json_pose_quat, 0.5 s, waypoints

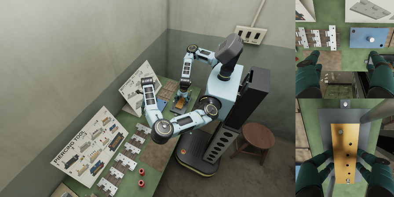R 281 -43 52, 0 0 -100, -100 -1 0, 51, tips 19 -33 131, 19 34 131, -19 34 131, -19 -33 131. L 424 237 221, 0 0 -100, 0 -100 0, 112, tips 19 66 131, 19 -66 131, -19 -66 131, -19 66 131. Base. Camera 84 742 1002, 37 -54 -75, -87 -49 -8
{"right": {"position": [0.281, -0.043, 0.052], "rotation": [0.001, -0.710, 0.705, 0.000], "gripper": 0.051, "thumb": [0.019, -0.033, 0.131], "index": [0.019, 0.034, 0.131], "middle": [-0.019, 0.034, 0.131], "ring": [-0.019, -0.033, 0.131]}, "left": {"position": [0.424, 0.237, 0.221], "rotation": [0.000, -1.000, 0.000, 0.001], "gripper": 0.112, "thumb": [0.019, 0.066, 0.131], "index": [0.019, -0.066, 0.131], "middle": [-0.019, -0.066, 0.131], "ring": [-0.019, 0.066, 0.131]}, "base": [0.000, 0.000, 0.000]}

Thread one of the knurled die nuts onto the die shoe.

{"right": {"position": [0.281, -0.042, 0.058], "rotation": [0.001, -0.710, 0.704, -0.001], "gripper": 0.060, "thumb": [0.019, -0.038, 0.131], "index": [0.019, 0.039, 0.131], "middle": [-0.019, 0.038, 0.131], "ring": [-0.019, -0.038, 0.131]}, "left": {"position": [0.424, 0.236, 0.221], "rotation": [-0.001, -1.000, 0.000, 0.000]}, "base": [0.000, 0.000, -0.001]}
